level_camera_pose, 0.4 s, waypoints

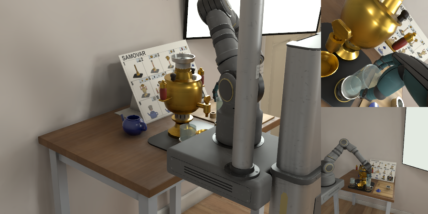R 235 589 1657, 0 100 -1, -73 0 68, 51, tips 13 8 104, 20 71 105, 5 71 105. Base. Camera 730, 0 35 94, 100 1 0
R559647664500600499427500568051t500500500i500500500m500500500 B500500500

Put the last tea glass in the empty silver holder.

R559651664500600500427500568036t501512499i500493499m500495499
